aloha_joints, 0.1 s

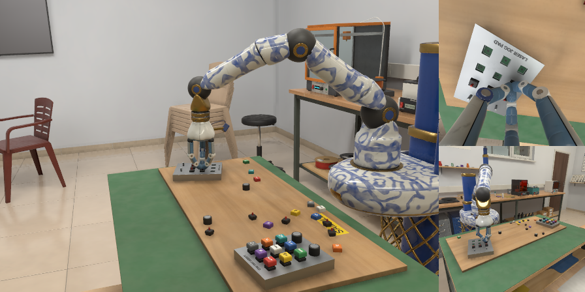R joints 4 45 -24 76 19 61 -101, 590 -179 57, 1 -1 -100, 33 94 -1, 0, tips 0 -4 146, 6 3 146, -6 3 146. Torso joints 495. Base. Camera 892 1092 462, -27 -93 -25, -96 28 -4
[0.068, 0.791, -0.419, 1.334, 0.328, 1.068, -1.762, 0.00, 0.000, -0.004, 0.146, 0.006, 0.003, 0.146, -0.006, 0.003, 0.146, 0.495, 0.000, 0.000, 0.000]

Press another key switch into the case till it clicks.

[0.065, 0.781, -0.419, 1.331, 0.321, 1.087, -1.756, 0.00, 0.000, -0.003, 0.145, 0.004, 0.002, 0.145, -0.004, 0.002, 0.146, 0.494, 0.000, 0.000, 0.000]
